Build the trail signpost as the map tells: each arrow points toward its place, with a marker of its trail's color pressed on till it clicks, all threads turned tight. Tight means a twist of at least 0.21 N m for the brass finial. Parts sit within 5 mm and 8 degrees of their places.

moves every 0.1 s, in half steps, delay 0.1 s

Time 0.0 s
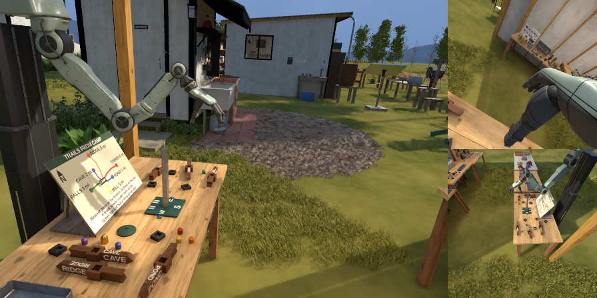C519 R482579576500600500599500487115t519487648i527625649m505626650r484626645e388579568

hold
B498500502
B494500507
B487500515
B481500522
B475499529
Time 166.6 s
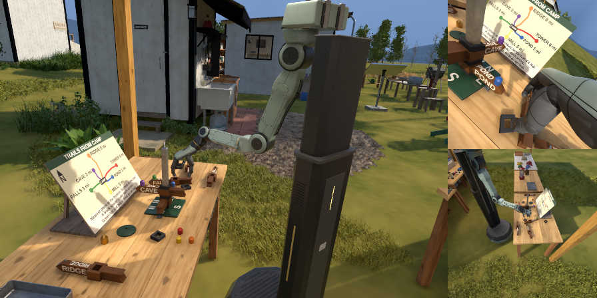C519 R449662605498600491400497491040t519516648i520597650m508553590r487548580e549598566

hold
R500500500498506499500 B500500500
R499500504497512500500
R498500506494516501500
R498500506493522500500
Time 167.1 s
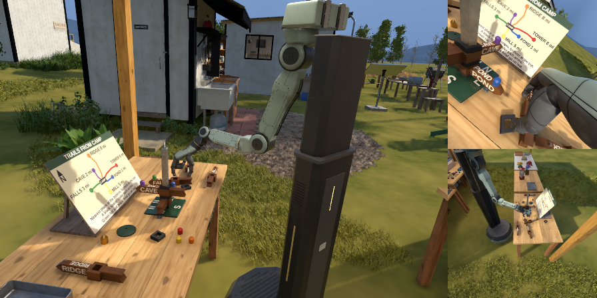C519 R449661605497599489400497498040t519516648i520597650m508553590r487548580e550598566

R498500506492528501500
R500500507492530501500
R498498509492532501500
R497498508490534503500
R500500507490532503500
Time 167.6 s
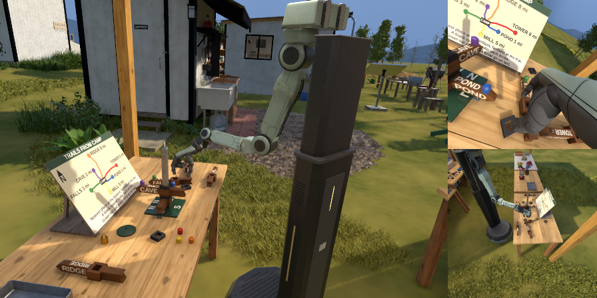C519 R448661607492598482404497526040t519516648i520597650m508553590r487548580e552599564

R500500507492532504500
R497498508492534504500
R498500509492532504500
R500500507492532507500
R498500506492532507500
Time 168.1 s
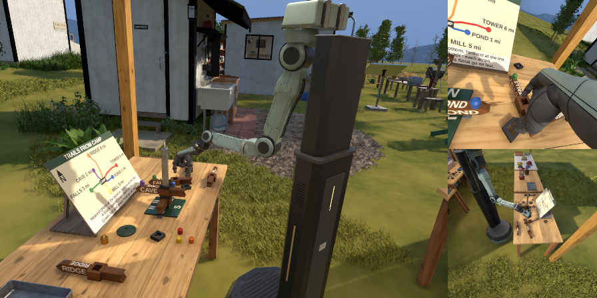C519 R447661609481596478417497555040t519516648i520597650m508553590r487548580e556600561

R498500506492532507500
R498500506495532506500
R498500506495532506500
R498500506494534508500
R499500504494534508500
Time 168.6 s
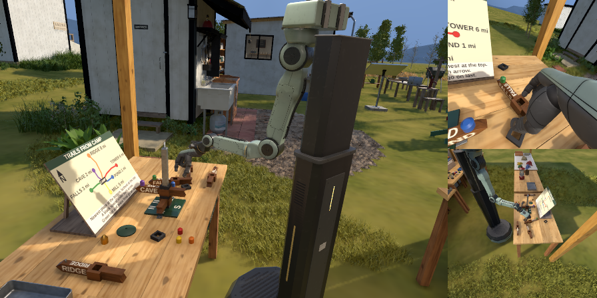C519 R446661611468592479438496579040t519516648i520597650m508553590r487548580e559601557

R499500504494532508500
R498500506496532509500
R499500504496532509500
R499500504497530508500
R498500503498526509500
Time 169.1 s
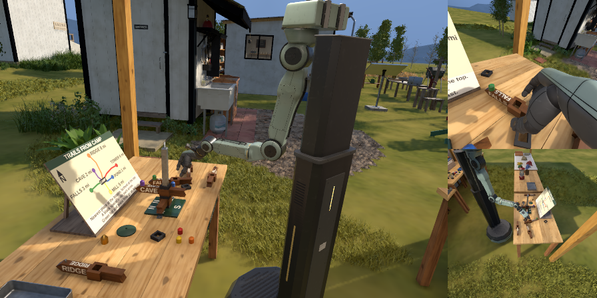C519 R445660612455588487466497594040t519516648i520597650m508553590r487548580e561602555

R498500503498522506500
R499500502499518504500
R499500502500512503500
R500502500499506502500
R500500500499504502500
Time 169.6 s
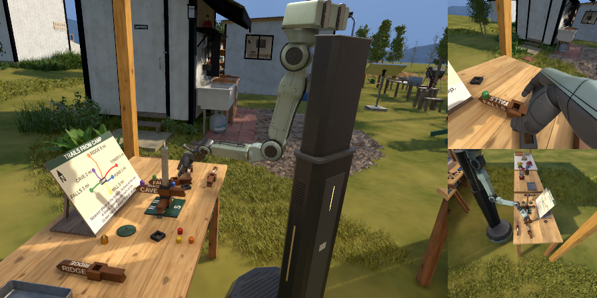C519 R444660613449586494483496598040t519516648i520597650m508553590r487548580e561602554

hold
hold
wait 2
R491514508
R481530516
R474542521
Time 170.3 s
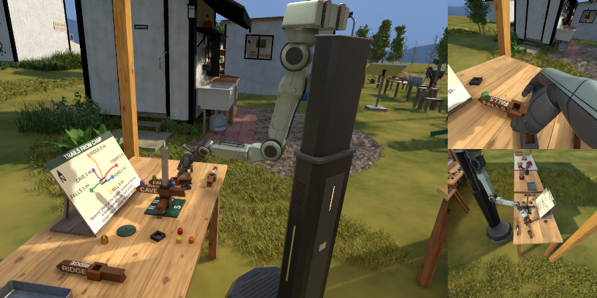C519 R444662614449586495484497599040t519516648i520597650m508553590r487548580e560602554

R472548521t501502501i500498500
R478546516t501505501i500495500
R488540509501500498500
R498532503t500504500i500495500
R500520500t500504500i500495500
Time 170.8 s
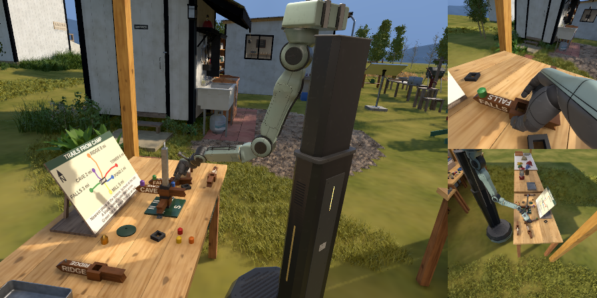C519 R438674619449586495484496599034t520520649i520593650m508553590r487548580e550599559

R500510500t500504500i500495500
Rt500504500i500495500
Rt500500499i500495500
Rt502521495i503479495m500500498r500501498
Rt504542486i507460485m500499496r500500496
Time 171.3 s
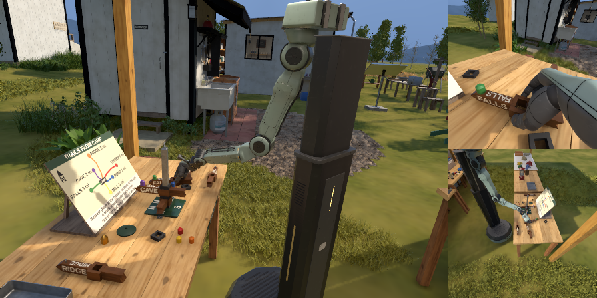C519 R438677619449586495484496599028t519523649i520587650m508553590r487548580e548599560

Rt507558474i511447473
R500496500t507556475m500500496r500500496
R498484499499498502500i502449473m500500496r500500497
R498464496499494502500t511553476m500500496r500500497
R498442493502488501500t510550477i511444473m500500496r500501497
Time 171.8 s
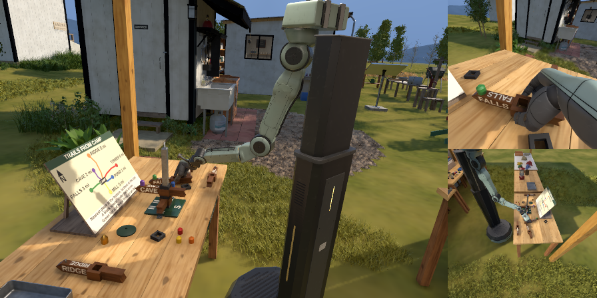C519 R438676618449586494483497599022t517529647i520588649m508552584r487549575e549599559

R497426488502482501500
R492414481499476502500t508549478i511442473m500500496r500501497
R488406479498470503500
R486402475498464503500m500501497r500501497
R486400472499462502500
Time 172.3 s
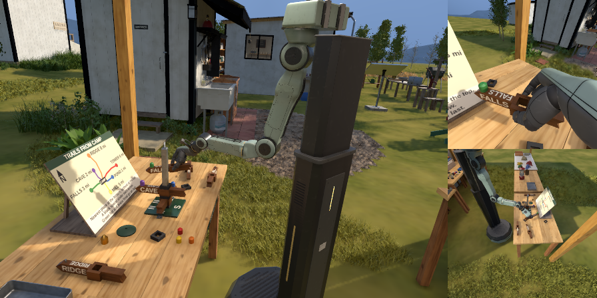C519 R435652613450585483462496592022t521530647i519590649m508552578r486550570e555601558

R487400470499462502500
R487400468499462502500t506548478m500501499r500501498
R487400463499462502500
R488400459497462500500
R489402457498464499500
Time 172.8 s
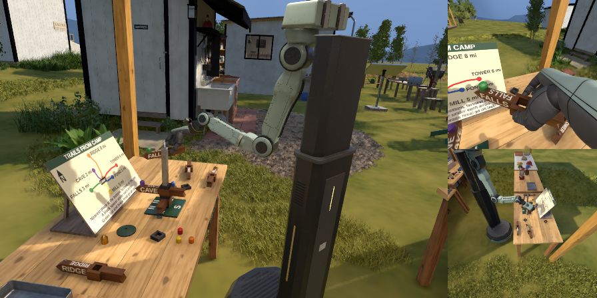C519 R433624603459585466431496573023t521530647i519590649m508554576r486551567e553600560

R490404453498464499500
R491406448498464499500
R493408445501464498500
R497414438501464498500
R501420431498464499500
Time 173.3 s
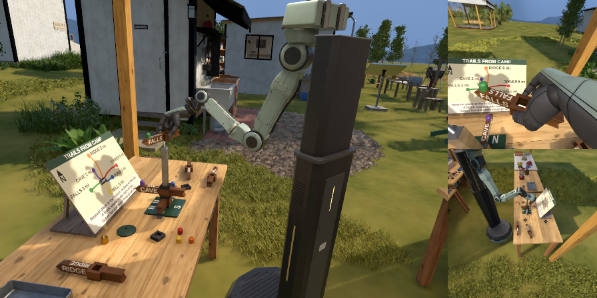C519 R431598588473586456411496545023t521530647i519590649m508554576r486551567e542596566

R507436430498466499500t505548479
R510454433498470499500
R511474441498474499500
R514488451498480499500
R512496464498486499500
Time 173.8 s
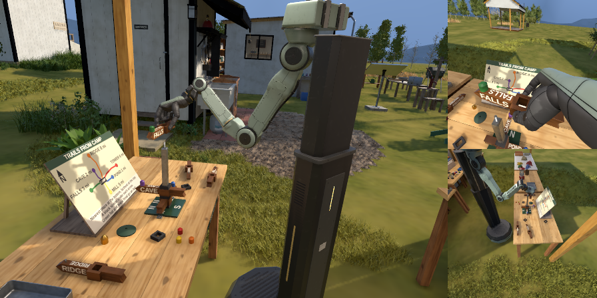C519 R434585570487586451402496518023t521530647i519590649m508554576r486551567e533593568

R509498474498492499500
R504498488498496499500
R501500496
R500500500
Rt504548478i512441472
hold
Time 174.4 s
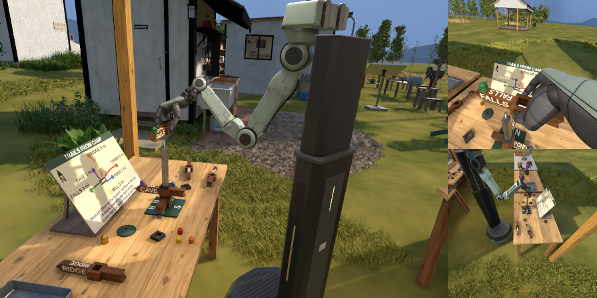C519 R436585565491586450401497513023t521530647i519590649m508554576r486551567e533593567

hold
R503506482500498500500
R506516462500496500500
R509522452
R509526452499496502500
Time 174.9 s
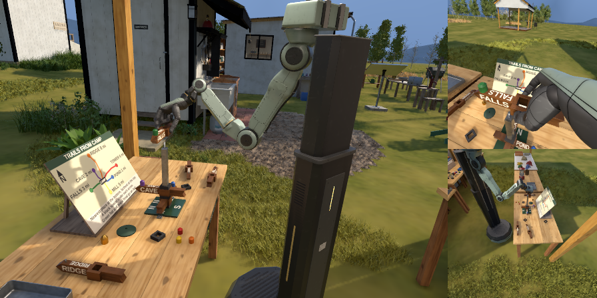C519 R437587561492586449401497511023t519531647i519590649m508554576r486551567e535594564

R507536468
R502542487
R500542497500500500500
R500534500
R502524501
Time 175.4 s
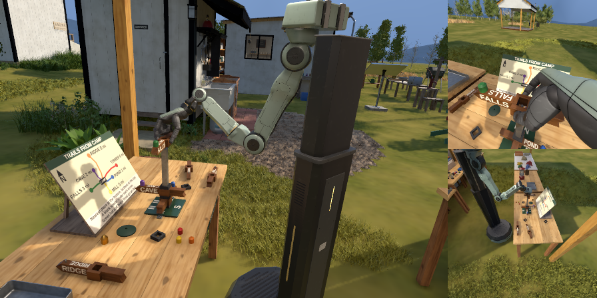C519 R438597553492586449400497509023t519531647i519590649m508554576r486551567e541597560

R502516501
R502510501
hold
hold
hold
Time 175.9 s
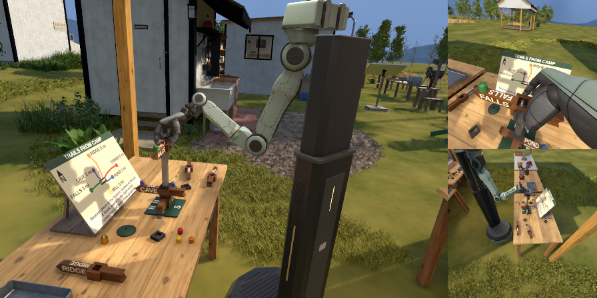C519 R438602553492586449400497509022t519531647i519590649m508554576r486551567e544598559

R502514501
R502532501
R500548500
R499562502
R500576503
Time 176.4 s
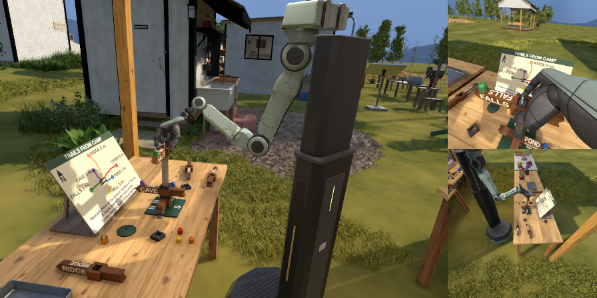C519 R438608553492586449400497509022t519531647i519590649m508554576r486551567e546599558

R500584500
R499588502
R500586503
R500576503
R499566502
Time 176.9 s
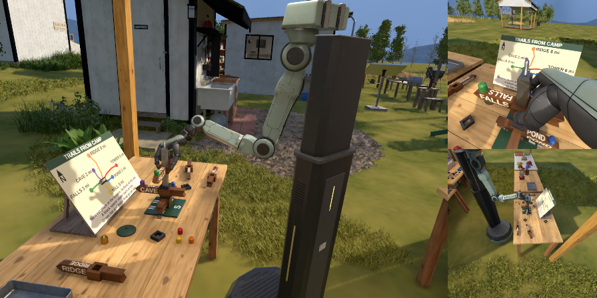C519 R438631553493586449400497509022t519531647i519590649m508554576r486551567e552600556

R499552502
R500540503
R499526502
R499514502
hold
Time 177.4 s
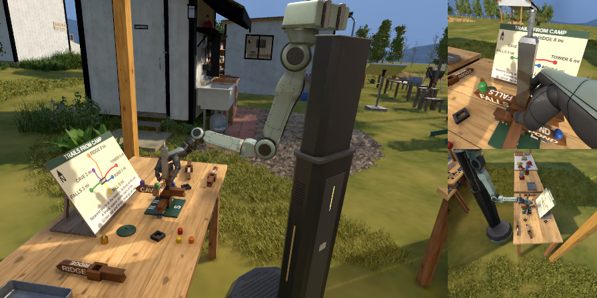C519 R438645553493586449400497509023t519531647i519590649m508554576r486551567e554601555

hold
Rt503537486i508453483
Rt501513497i502483497
Rt500499500i499500500
R500498500i498502500
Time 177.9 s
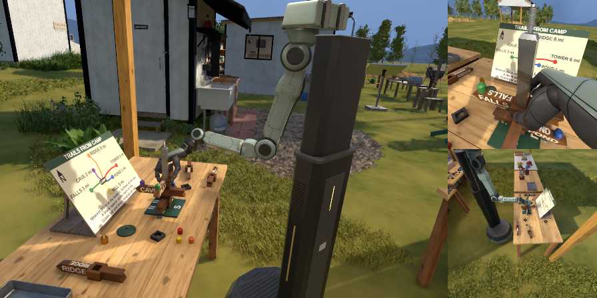C519 R438646553492586449401497510024t519529648i521590649m508554576r486551567e554601555

hold
R502496501t500501500i500501500
R501484508t500499500i500503500
R502468517t500497500i500504500m500500501r500500501
R505452526t500491500i500507500m500499506r500498506
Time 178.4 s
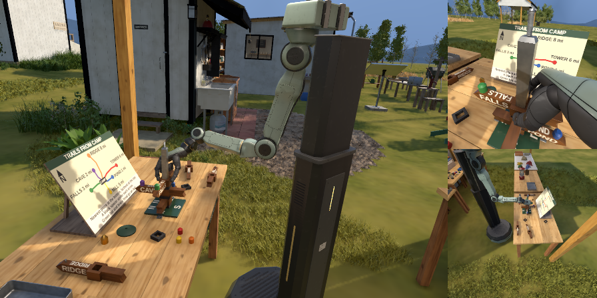C519 R438644554492586449401497510028t519527648i519593649m508554576r486551567e554601556

R507436535t500491501i500504501m500498509r500497508
R509420539m500498509r500497508
R511410538500502500500i500498501m500500507r500499506
R513404532i501497500m500500505r500500504
R515398524498502499500i501497500r500500503
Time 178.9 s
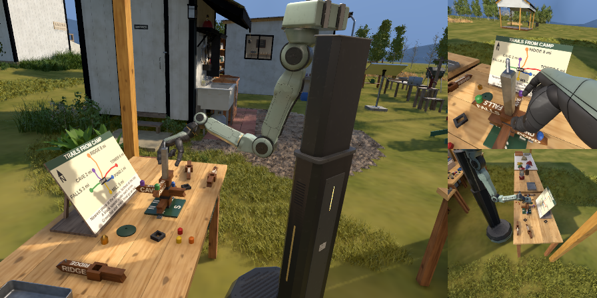C519 R440625563491586449401496511039t519517649i519599650m508552586r487548576e551600559

R520398510498504499500t500501500i500497500r500500502
R523402492498506499500i500498500
R528410466498508499500
R530422443498508499500
R530456420496508499500
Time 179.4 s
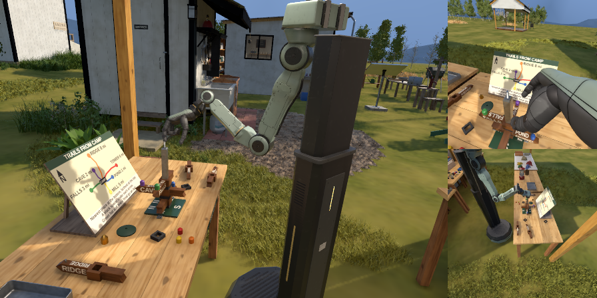C519 R446598564488585449401496516036t519518649i519595650m508552589r486548580e548599561

R526494407496508499500
R521534411497506500500
R515560419497504500500
R510576430497502500500
R505586439497502500500
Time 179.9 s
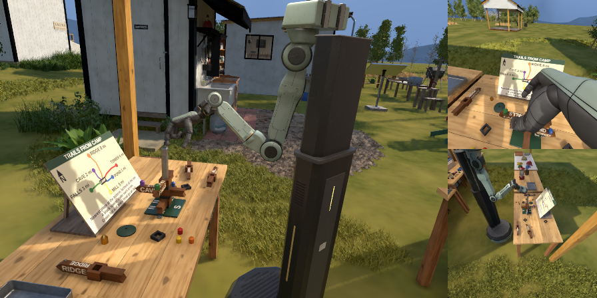C519 R452599541485585449403497524036t519518649i519595650m508552589r486548580e561602551

R503590445
R502592447499502502500
R501592446499504502500
R501592446499506502500
R499592447498508503500
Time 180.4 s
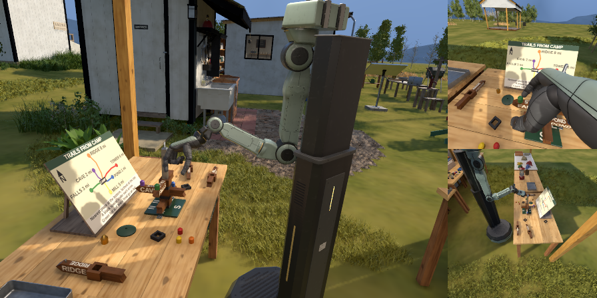C519 R453623525484584448403497526036t519518649i519595650m508552589r486548580e575603549

R498592446496510502500
R496590442497512500500
R496588442499516502500
R495580446499518502500
R494568451499518502500
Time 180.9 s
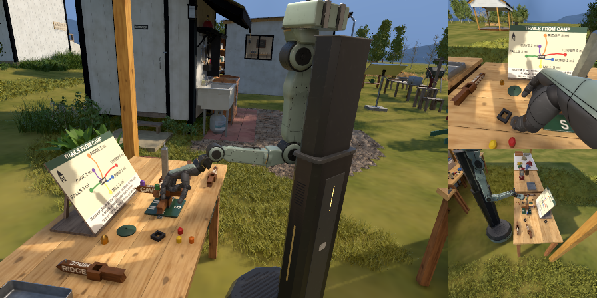C519 R452648509477583449407497536036t519518649i519595650m508552589r486548580e578603550

R493554460499516502500
R497544468499514502500
R497530478497512500500
R496518485497508500500
R500510493500504500500
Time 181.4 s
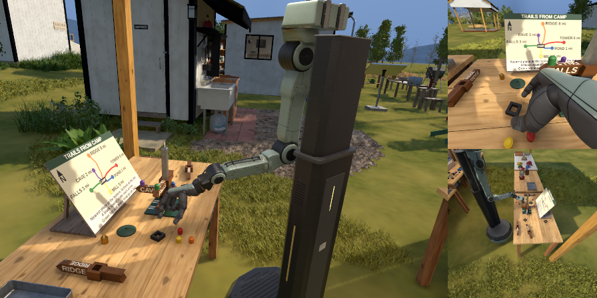C519 R450663499469582451413496549036t519518649i519595650m508552589r486548580e573603549

hold
R500500500
hold
hold
R488514499
R475528497
